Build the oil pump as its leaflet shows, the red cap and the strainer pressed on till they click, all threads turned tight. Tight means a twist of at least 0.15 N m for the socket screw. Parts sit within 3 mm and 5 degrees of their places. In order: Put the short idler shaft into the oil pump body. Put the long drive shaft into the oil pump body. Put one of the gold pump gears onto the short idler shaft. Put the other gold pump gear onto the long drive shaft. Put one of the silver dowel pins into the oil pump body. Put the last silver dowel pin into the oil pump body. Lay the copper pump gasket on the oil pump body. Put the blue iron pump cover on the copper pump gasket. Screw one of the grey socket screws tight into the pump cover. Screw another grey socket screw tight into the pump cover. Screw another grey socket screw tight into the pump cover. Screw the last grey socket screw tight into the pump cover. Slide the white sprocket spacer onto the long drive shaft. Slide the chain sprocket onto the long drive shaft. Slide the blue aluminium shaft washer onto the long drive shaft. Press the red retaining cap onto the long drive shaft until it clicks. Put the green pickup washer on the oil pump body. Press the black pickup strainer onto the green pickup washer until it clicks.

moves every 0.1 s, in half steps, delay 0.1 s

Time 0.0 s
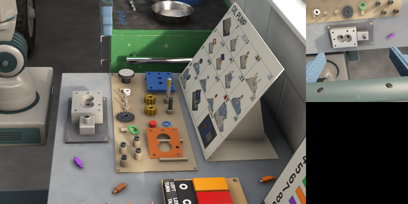C532 R478619522500600500511500401110e402570563

hold
B495500500
B482500500
B466500500
B453500500
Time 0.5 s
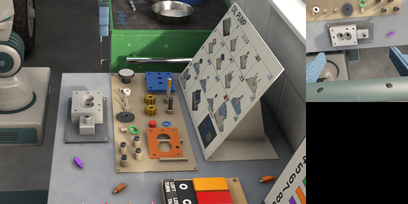C532 R474619521499600500511500401110e399570563

B448500501
B451500501
B461500501
B477500500
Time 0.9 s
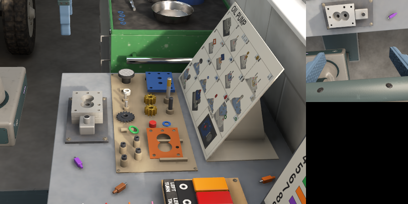C532 R453619519500600500511500401110e379570561

hold
hold
hold
hold
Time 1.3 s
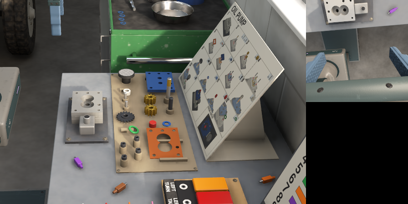C532 R450619519499600500511500401110e373570560

hold
hold
hold
R517500505500498500494
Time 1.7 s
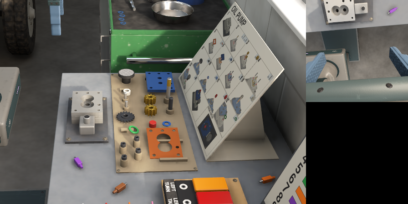C532 R450619518500600500511500401110e373570560

R538502512500494500476
R571510522500490500500
R595520530500488500482
R615546536500486500500
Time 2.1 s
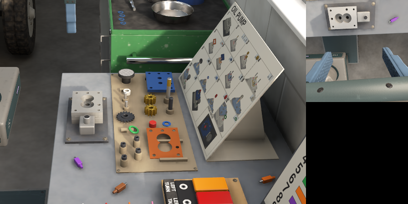C532 R460620522500600500516500401072e380570562

R620572538500484500481
R619590536500484500500
R621598536500482500485
R621604538499482498500
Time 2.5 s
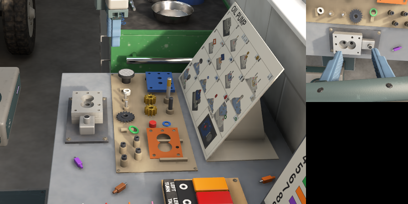C532 R485636530498600500527500404036e403575566

R621604538499484498500
R619602536501484497500
R616602533501484497500
R595600530499488498500
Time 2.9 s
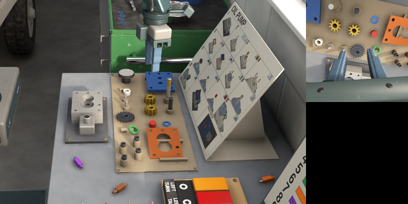C532 R510657538499600500539501408034e426586568

R567592523499492498500e567558508
R536566513
R514540504
R502518499
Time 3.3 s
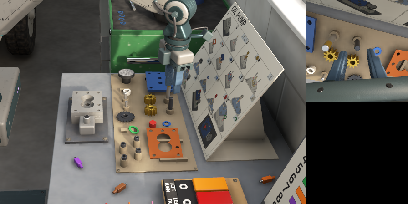C532 R522674542499600500544500410034e441598570

hold
R500500500500498500500
hold
R499500498500500500500
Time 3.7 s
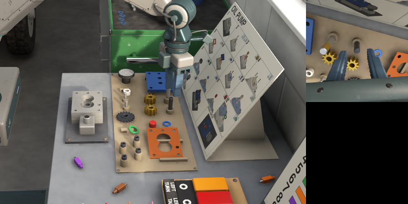C532 R522676542499600500544500410034e441599570

hold
R497512499
R496522499501502502486
R496530501
R500530500500500500500
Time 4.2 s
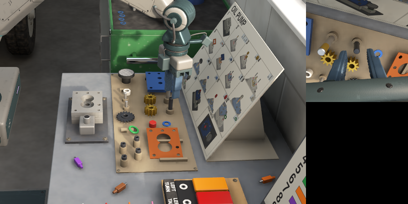C532 R522678542499600500544501410021e442599570

R500524500
R499518498
hold
R500502500
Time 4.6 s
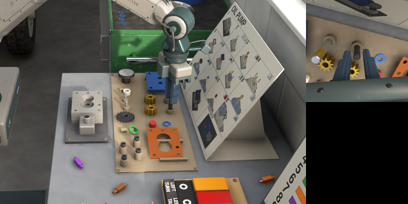C532 R522683542499600500544501410020e443601570

hold
R500500500500500500480
R500500500
hold
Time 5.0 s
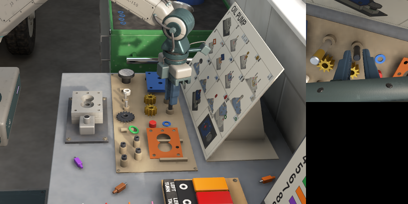C532 R522684542499600500544501410011e443601570

hold
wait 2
R500484500
R500466500
R497446499
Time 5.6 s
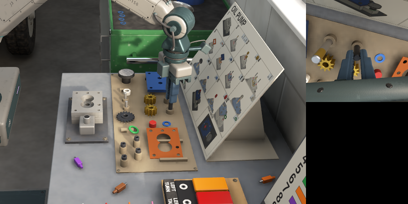C532 R522682542499600500544501410011e443600570

R493438498500496500500
R473452497500484500500
R449476493500470500500
R421492486500452500500
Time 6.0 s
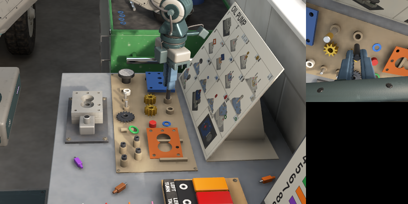C532 R518672541499600500551501414011e438596569

R398496481500438500500
R385498479500432500500e409438490
R381498481501430502500e407444488
R383500482501430502500e405452485
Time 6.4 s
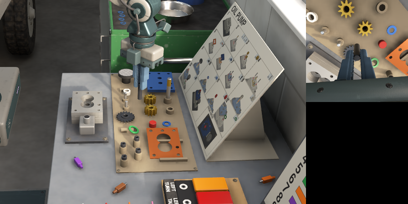C532 R496671537499600500583500445011e422583567

R385498479501430502500e405458485
R387498481501432502500
R397498484501438502500
R426500488500454500500
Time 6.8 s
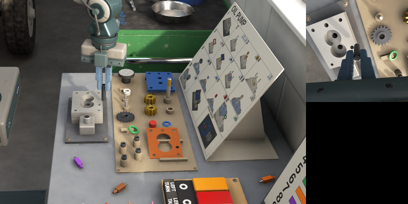C532 R472671533499600500600501492011e402574563

R452500491500472500500
R480504497501486502500
R493508498
hold
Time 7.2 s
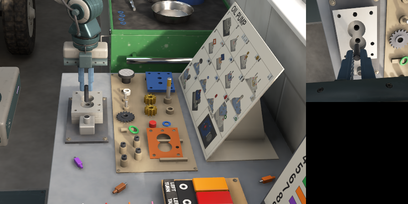C532 R463671531499600500599501511011e392572562

hold
R500500500
hold
R500502500
R500512500
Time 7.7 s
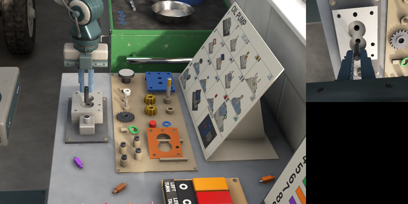C532 R463672531498600500599502511011e393572562

R503526501499500498500
R503530501
R500524500
R500516500
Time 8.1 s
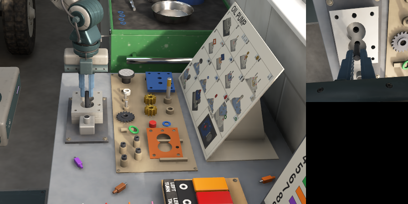C532 R464676532499600500599501511011e395572562

R500512500
R500514500
R500516500
R500516500
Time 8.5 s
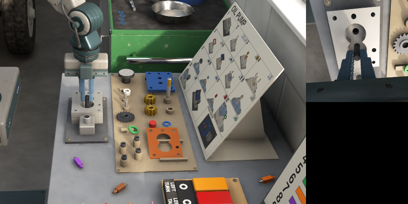C532 R464679532499600500599501511011e397573562

R500514500
hold
hold
hold
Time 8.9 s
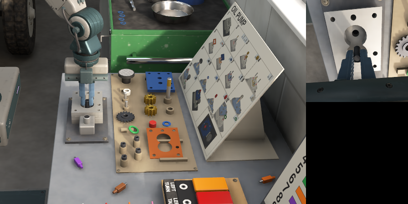C532 R464682532499600500599501511011e398573562

R500500500500500500510
R500500500500500500508
hold
hold
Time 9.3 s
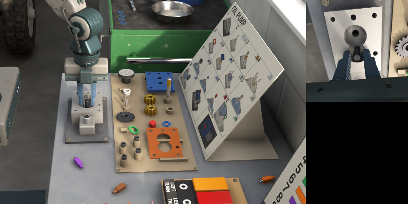C532 R464682532499600500599501511021e398573562

hold
hold
R500484500
R500466500
R500442500
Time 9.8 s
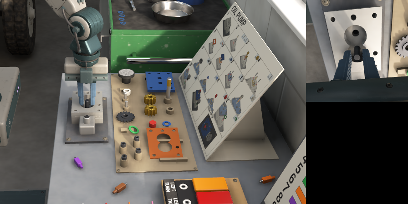C532 R464681532499600500599501511019e398573562

R505432502
R526444512
R552468522500500500515
R582490533
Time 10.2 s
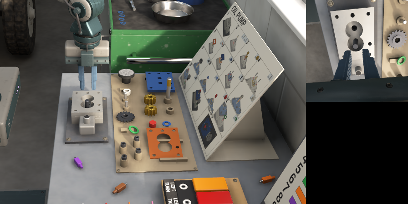C532 R466669533500600500599500511019e393572563

R601498539
R612500545
R614502547
R612502547
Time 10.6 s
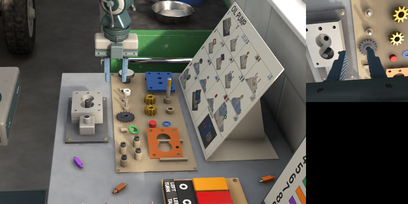C532 R486667541499600500599501511034e408576564

R612502545e588548520
R607500545
R598500542
R572500530
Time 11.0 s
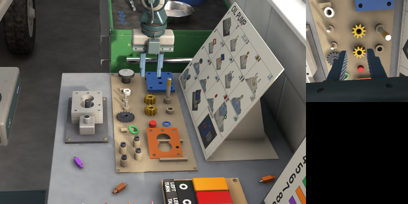C532 R509668551499600500599501511034e426586568

R546500518
R522500507
R507500502
hold
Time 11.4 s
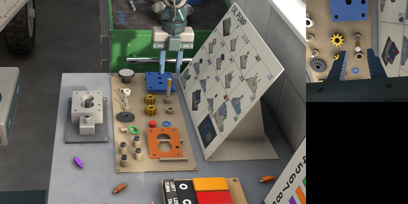C532 R520668555499600500599501511034e435593569

hold
R500516500
R501534502500500500486
R501546502
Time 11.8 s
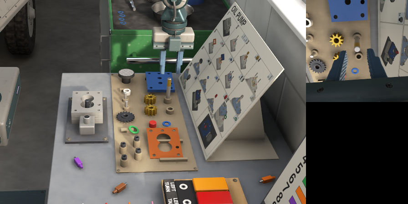C532 R520669555500600500599500511034e435593569

R500546500
R499534498
R500522500
R500510500
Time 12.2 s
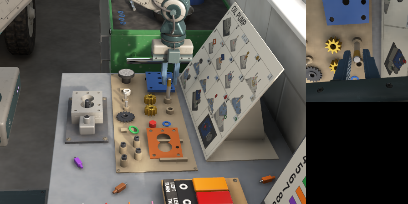C532 R520678555499600500599501511020e437595569

R500504500
hold
R500500500500500500480
hold
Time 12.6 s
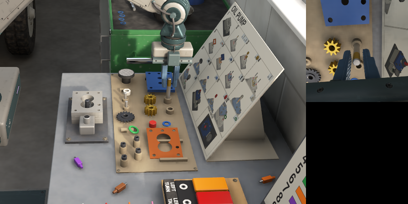C532 R520679555499600500599501511020e437595569

hold
hold
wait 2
R500484500
R500468500
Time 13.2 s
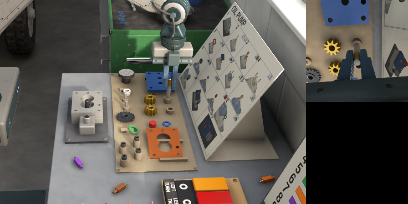C532 R520679555499600500599501511011e437595569

R497446499
R493438498
R476452493
R456476488
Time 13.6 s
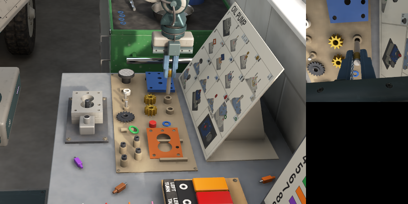C532 R520670555499600500599501511011e435593569

R425492480
R403496473
R389496469e412448497
R387498470
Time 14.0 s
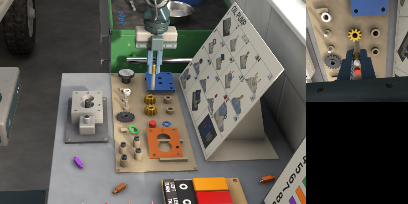C532 R506666551500600500599500511011e422584567

R388498472
R389498469
R391500468
R396500471
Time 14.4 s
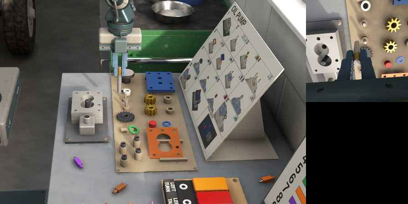C532 R482666545500600500599500511011e403575566

R418498478
R442500486
R472504493
R490508497
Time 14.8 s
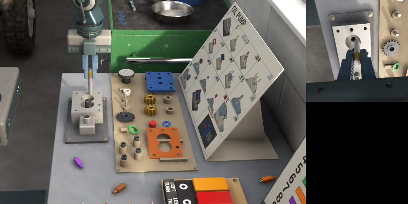C532 R464666540500600500599500511011e388571564

R499506498
hold
hold
hold
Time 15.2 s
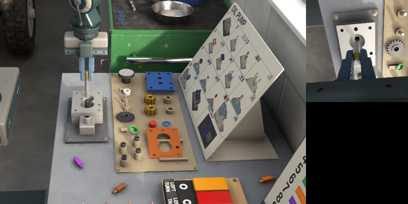C532 R463667539499600500599501511011e387571564

R500514500
R498526501
R500530500502500499500
R500522500
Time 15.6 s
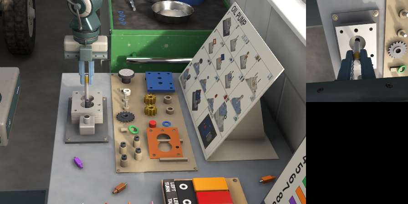C532 R463671539499600500599501511011e388571564

R500516500
R500512500
R500514500
R500516500
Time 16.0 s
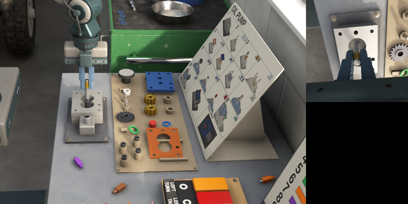C532 R463674539500600501599500511011e391572564

R500516500
R500514500
R500508500
hold
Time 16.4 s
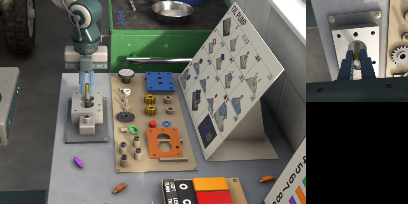C532 R463678539500600501599500511011e392572564

hold
R500500500500500500510
R500500500500500500508
hold
hold
